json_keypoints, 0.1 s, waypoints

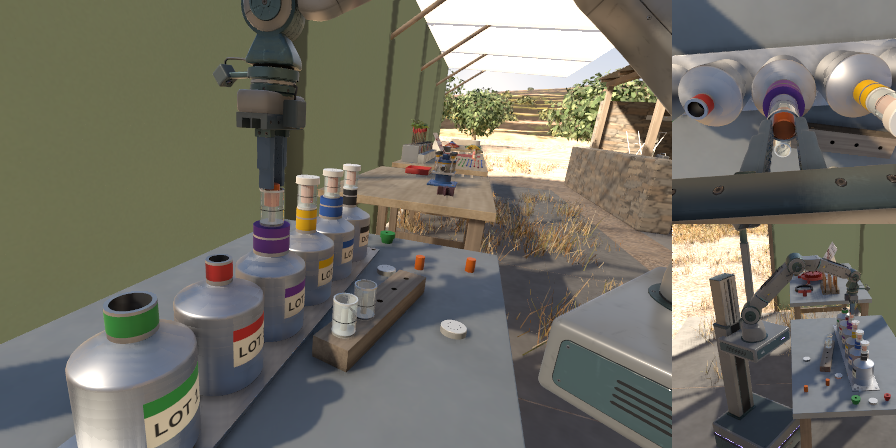R 510 398 249, 0 0 -100, 59 -81 0, 21. Base. Camera 16 622 338, 79 -55 -27, -56 -83 6
{"arm": {"points": [509.6, 398.5, 369.4, 497.8, 415.2, 249.4, 521.9, 381.8, 249.5]}, "base": [0.0, 0.0, 0.000]}

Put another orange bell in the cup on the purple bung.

{"arm": {"points": [510.2, 398.0, 369.7, 495.8, 419.0, 249.7, 525.8, 377.5, 249.8]}, "base": [0.2, 0.0, 0.000]}
